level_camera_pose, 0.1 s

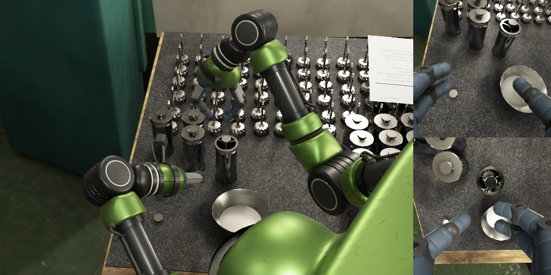R 12 926 1081, 0 100 4, 100 1 -2, 26, tips 0 -22 146, 12 21 146, -12 21 146. L -78 962 932, 17 64 74, 98 -5 -18, 71, tips 0 45 145, 12 -44 147, -12 -44 147. Camera 1157, -1 68 73, 100 1 0
R503732520500600504600501498026t500500500i500500500m500500500 L481741483517564574598495482071t500500500i500500500m500500500

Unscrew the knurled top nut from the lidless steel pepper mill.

R499731519500600503600500491026 L484742486520560578598495479072
